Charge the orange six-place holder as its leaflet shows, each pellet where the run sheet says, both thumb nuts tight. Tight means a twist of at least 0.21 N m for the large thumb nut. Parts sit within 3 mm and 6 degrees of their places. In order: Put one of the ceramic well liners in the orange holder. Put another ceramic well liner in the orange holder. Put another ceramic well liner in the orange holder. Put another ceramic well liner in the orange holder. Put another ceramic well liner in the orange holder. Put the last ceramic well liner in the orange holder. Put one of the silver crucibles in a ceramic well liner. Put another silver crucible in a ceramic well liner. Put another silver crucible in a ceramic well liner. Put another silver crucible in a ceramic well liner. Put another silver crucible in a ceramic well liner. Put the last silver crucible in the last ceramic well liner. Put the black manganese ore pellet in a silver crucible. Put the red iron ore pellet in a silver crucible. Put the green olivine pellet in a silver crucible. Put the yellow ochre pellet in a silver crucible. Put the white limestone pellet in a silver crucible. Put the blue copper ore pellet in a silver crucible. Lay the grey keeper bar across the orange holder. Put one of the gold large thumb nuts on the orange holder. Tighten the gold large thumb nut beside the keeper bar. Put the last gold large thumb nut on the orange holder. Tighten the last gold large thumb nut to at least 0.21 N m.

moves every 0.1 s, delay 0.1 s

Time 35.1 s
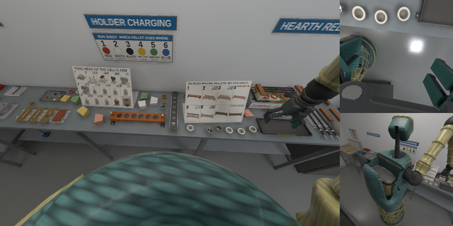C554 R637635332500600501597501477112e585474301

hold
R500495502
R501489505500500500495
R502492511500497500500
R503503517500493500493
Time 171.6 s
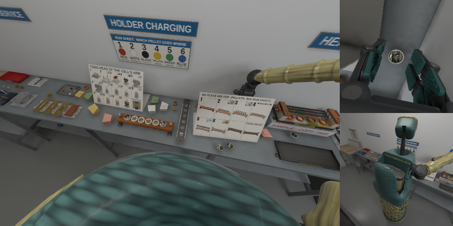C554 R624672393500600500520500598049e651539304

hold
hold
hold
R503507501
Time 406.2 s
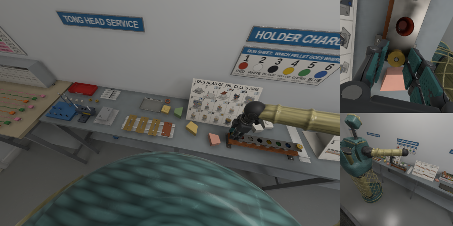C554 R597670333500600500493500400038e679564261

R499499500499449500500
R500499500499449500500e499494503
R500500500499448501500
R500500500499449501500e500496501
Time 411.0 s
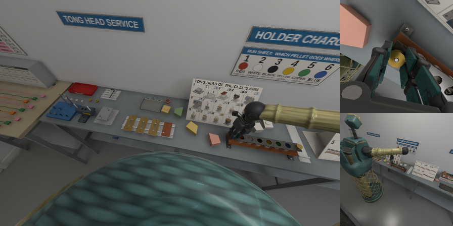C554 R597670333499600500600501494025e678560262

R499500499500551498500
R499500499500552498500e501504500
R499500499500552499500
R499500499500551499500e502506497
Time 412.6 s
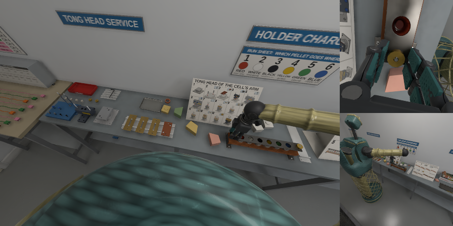C554 R597670333500600500472500404038e679564261

R500500500499451501500
R500499500499449501500e499495502
R499499500500449501500
R499500499500448501500e498496503
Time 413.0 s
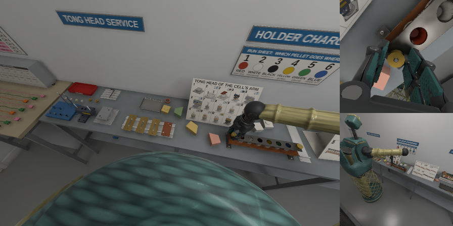C554 R597670333500600500548500412038e679562261

R499499500499448500500
R500499501499449500500e498496504
R500500500499448501500
R500500499499448501500e500496500
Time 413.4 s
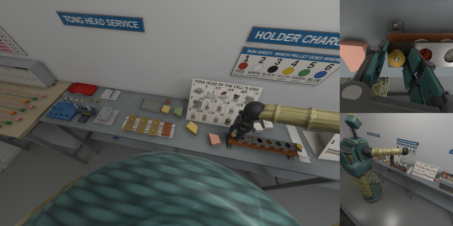C554 R597670333500600500596500471038e678560263

R499499500500448501500
R499500500500448501500e498495503
R499499500499448501500
R500499500499448501500e498495503
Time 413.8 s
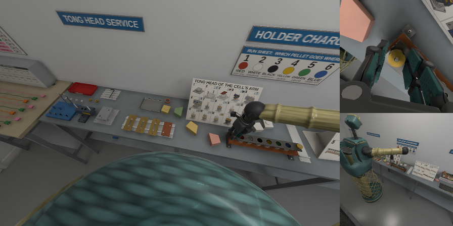C554 R597670333500600500588500547038e678558264

R500500500500449501500
R500500500500448501500e499496501
R499499500500448501500
R499499500499449500500e498494504
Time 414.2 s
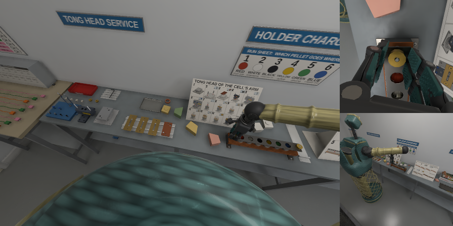C554 R597670333499600500530500595038e677555265

R499499500499449500500
R500500500499448501500e498495503
R500500500500448501500
R500500500500448501500e498495502
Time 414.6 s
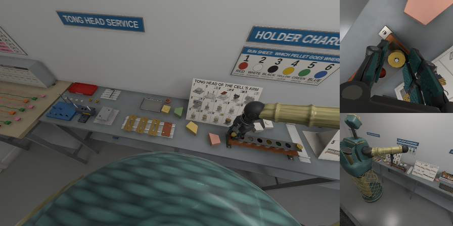C554 R597670333500600500455500589038e676553266

R499499500499452501500
R499500500499460500500e499496503
R500499500500471500500
R500499500500485500500
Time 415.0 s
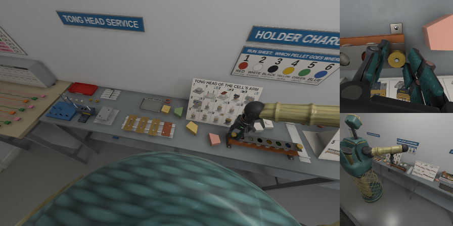C554 R597670333500600500410500543038e675551267

hold
hold
R499500500500500500481
hold
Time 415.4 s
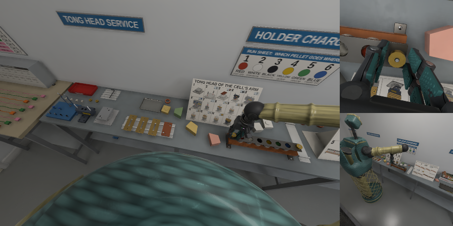C554 R597670333500600500406500535037e675551267

hold
hold
R500500500500501500500
R500500500500511500492
R500500500500524500500e501504498
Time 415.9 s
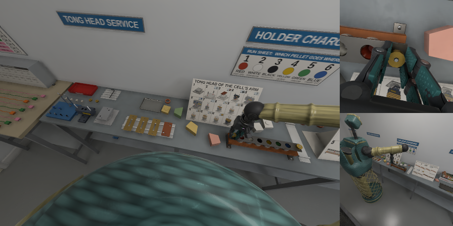C554 R597670333500600500407500537025e675551267

R500500500500537499500
R500500500501546499500e502507497
R500500500501550499500
R500500499500551499500e502507497
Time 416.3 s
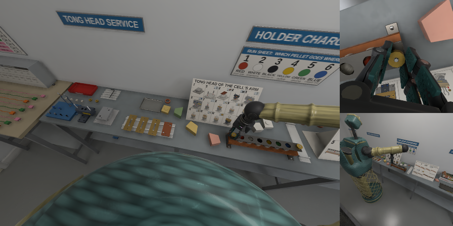C554 R597670333499600500443500582025e676553266

R500500499500552499500
R500500499500552498500e501507499
R500500499500551498500
R500500499500551498500e501507499
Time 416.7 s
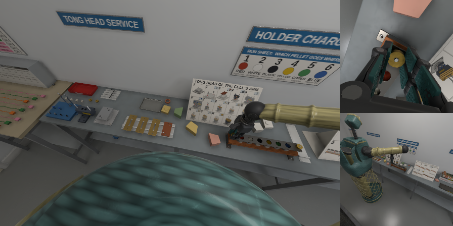C554 R597670333499600500517500599025e677556265

R500500499500551499500
R500500499501552499500e501508497
R500500499501551498500
R500500499501551498500e502506497
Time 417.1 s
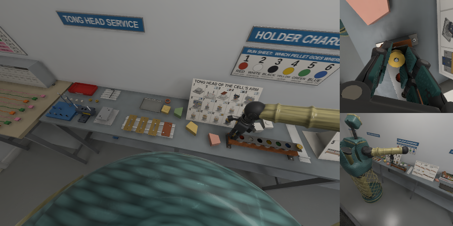C554 R597670333499600500581500558025e678558264

R499500499500551499500
R499500499500551499500e500506500
R499500499500545498500
R499500499500536498500
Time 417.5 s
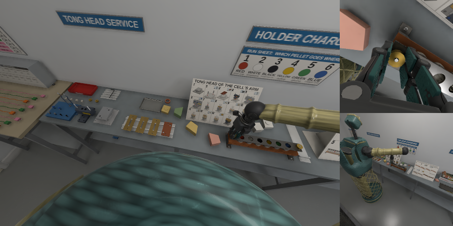C554 R597670333499600500599501487025e678560263

R499500499500531499500e501506498
R499500499500531499500
R499500499500530499500
R499500499500530499500
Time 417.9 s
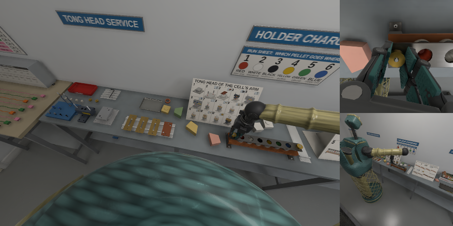C554 R597670333499600500582501443025e679561262

R499500499500530499500e500504500
R499500499500530499500
R500500500500498500500
hold
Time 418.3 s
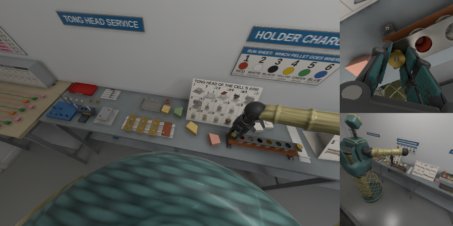C554 R597670333500600501555501417026e679562261

hold
hold
hold
R499499500500499500519
hold
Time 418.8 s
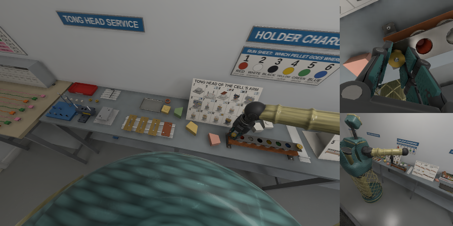C554 R597670333499600501565501424025e679562262

hold
hold
hold
R500490500
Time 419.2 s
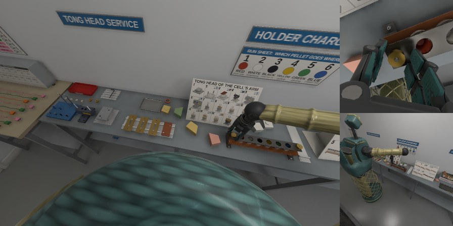C554 R597670333499600501566501425044e679562262

R500477499500500500518
R498463493e503489484
R496455486499500499525e506489477
R494456475e507491471
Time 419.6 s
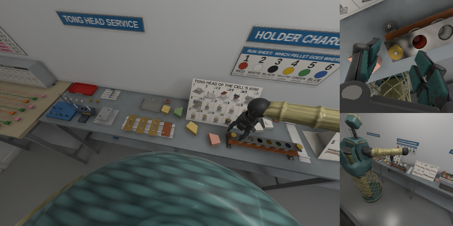C554 R597661332499600501566501425062e680559257

R492463467499500500516e506495469
R493473468
R495481475
R496490486
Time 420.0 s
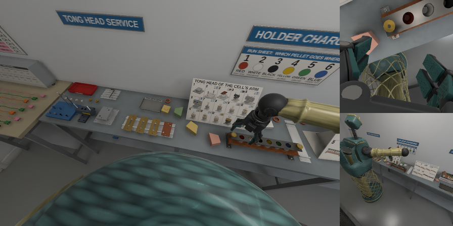C554 R594645320500600501566501425090e682556245

R498497495
hold
hold
hold
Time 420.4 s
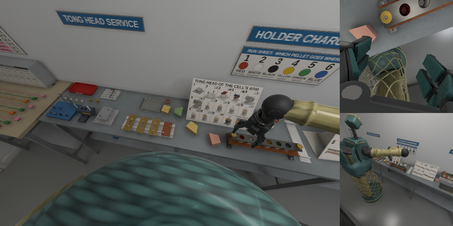C554 R594642316500600500566500425090e683556241

hold
hold
hold
hold
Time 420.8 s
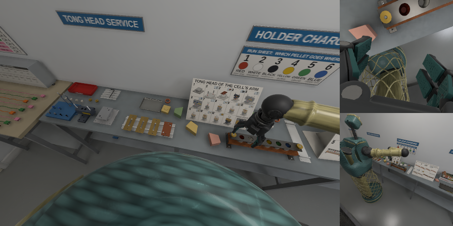C554 R594642316500600500566500425090e683556242

hold
hold
hold
hold
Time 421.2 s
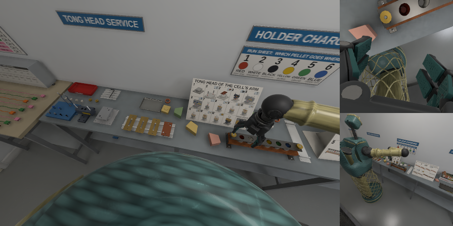C554 R594642316500600500566500425090e683556242

done
